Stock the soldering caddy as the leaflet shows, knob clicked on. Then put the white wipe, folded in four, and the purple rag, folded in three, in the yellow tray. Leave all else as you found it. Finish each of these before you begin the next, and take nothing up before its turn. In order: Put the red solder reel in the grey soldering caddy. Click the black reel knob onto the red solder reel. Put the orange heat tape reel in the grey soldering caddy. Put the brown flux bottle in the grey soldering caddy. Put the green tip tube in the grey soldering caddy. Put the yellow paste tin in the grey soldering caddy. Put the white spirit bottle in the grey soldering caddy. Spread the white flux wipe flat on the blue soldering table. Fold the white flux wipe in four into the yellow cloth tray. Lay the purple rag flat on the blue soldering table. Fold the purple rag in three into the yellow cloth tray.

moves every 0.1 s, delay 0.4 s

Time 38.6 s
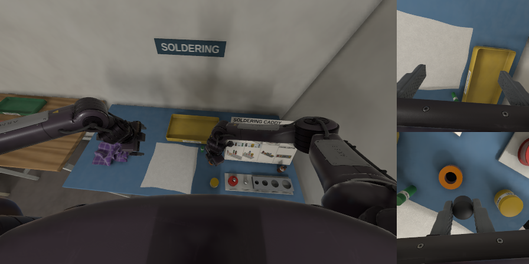C557 R521683317500600500550500413029e582578299 L434633326500594534500466594110e372548266 E500557

R537499471500487500500
R530506476499490500500
R521512483499493500500
R511509491
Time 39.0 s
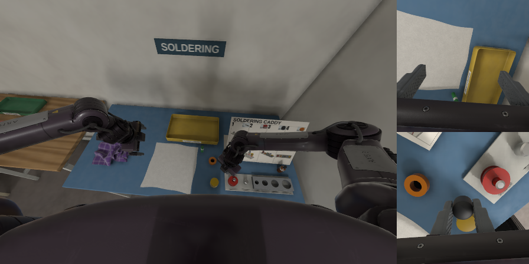C557 R538682304500600501567500426029e598574291 L434633326500594534500466594110e372548266 E500557

hold
hold
hold
R499507500
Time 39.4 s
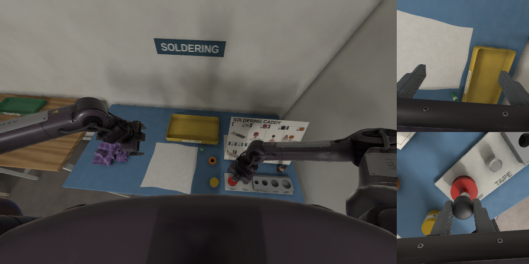C557 R549685295500600499576500435029e608570283 L434633326500594534500466594110e372548266 E500557

R499513500
R500513500
R500510499
R500509499
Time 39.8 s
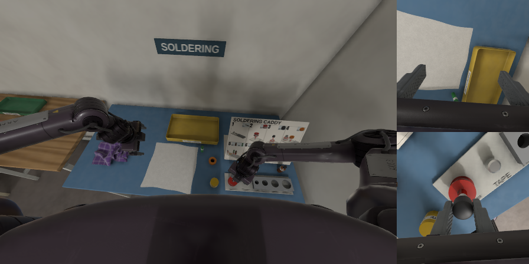C557 R549685295500600500576500435029e609570282 L434633326500594534500466594110e372548266 E500557

R500509499
R500512499501500501500
R500515500
R500513500
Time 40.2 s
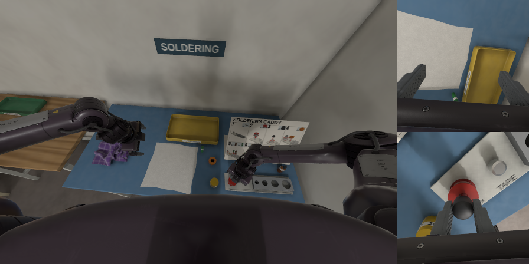C557 R549691295500600499576499435029e607573283 L434633326500594534500466594110e372548266 E500557

hold
R500498500
R500494500
hold
